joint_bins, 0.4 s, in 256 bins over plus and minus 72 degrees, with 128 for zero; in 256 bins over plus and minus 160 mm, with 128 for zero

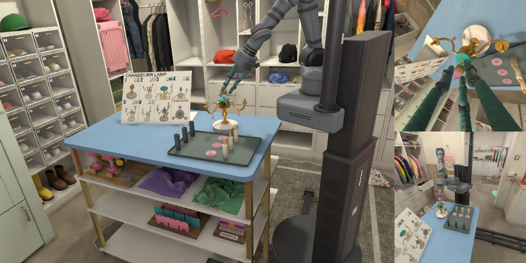R joints 52 -105 5 132 -52 19 -30, 441 156 212, 47 29 -84, -71 -44 -55, 32. Torso joints 796. Base. Camera -483 1107 599, 71 -57 -41, -65 -75 -9

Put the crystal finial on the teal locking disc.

130 128 130 128 125 126 131 2 128 128 128 128
